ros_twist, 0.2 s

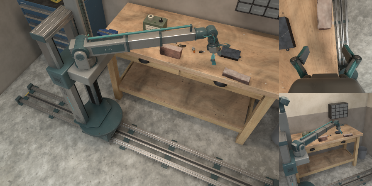R 885 390 107, 37 -3 -93, -9 -100 0, 96. Base. Camera 953 -863 1291, -30 52 -80, 90 44 -5

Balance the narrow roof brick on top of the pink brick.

twist: {linear: {x: 0.236, y: -0.017, z: -0.056}, angular: {x: -0.02, y: 0.00, z: -0.04}}
gripper: {position: 0.096}
cmd_vel: {linear: {x: 0.000, y: 0.000}, angular: {z: 0.00}}
